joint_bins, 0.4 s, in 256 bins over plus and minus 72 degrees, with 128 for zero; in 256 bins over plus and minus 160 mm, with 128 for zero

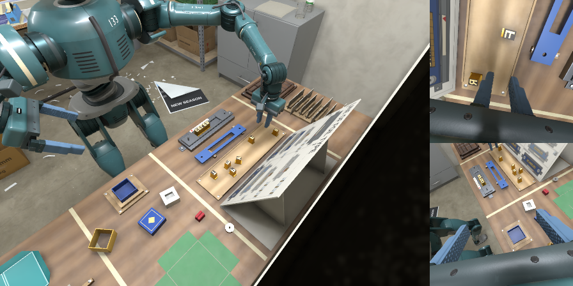R joints 31 64 2 126 -69 87 -20, 364 -221 1139, 24 70 -67, 94 -33 0, 110. L joints 92 44 -106 71 -83 77 -64, 556 319 916, 0 -1 -100, -100 0 0, 26. Torso joints 413. Base. Camera 855 -267 1534, -44 47 -76, 73 69 0

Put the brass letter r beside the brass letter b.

128 128 128 128 128 128 128 255 123 116 131 93 133 131 106 60 128 128 128 128
